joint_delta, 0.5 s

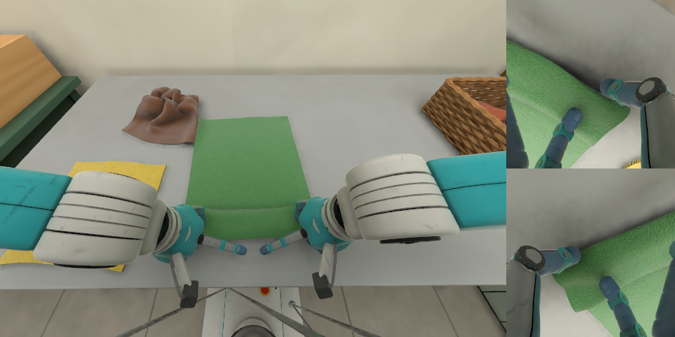R joints 35 33 -86 113 26 -74 69, 259 -105 31, 17 12 -98, 89 40 20, 29, tips 0 -21 123, 95 0 110, 0 21 123, -96 0 109. L joints 35 33 -89 115 23 -77 80, 247 111 30, 19 -9 -98, -94 27 -21, 27, tips 0 21 123, 96 0 108, 0 -20 122, -95 0 110. Torso joints 592. Base. Head 0 54. Camera 148 0 395, 58 0 -81, 0 -100 0

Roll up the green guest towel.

R479491488479438512514494t500503501i501500499m500498501r500500500 L480491487478440510514493t500496501i500500500m500503501r499500498 B500500500
